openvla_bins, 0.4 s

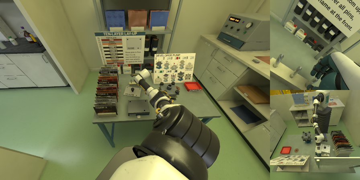R 57 -104 989, -1 56 83, -5 -83 56, 21, tips 15 29 125, 21 65 125, 4 65 125, -12 66 122, -28 67 110. Base. Head -52 46. Camera 706, 0 -69 -72

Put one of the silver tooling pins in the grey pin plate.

128 128 128 128 128 128 26 128 133 129 128 125 128 128 124 128 128 123 128 128 123 128 128 128 128 128 128
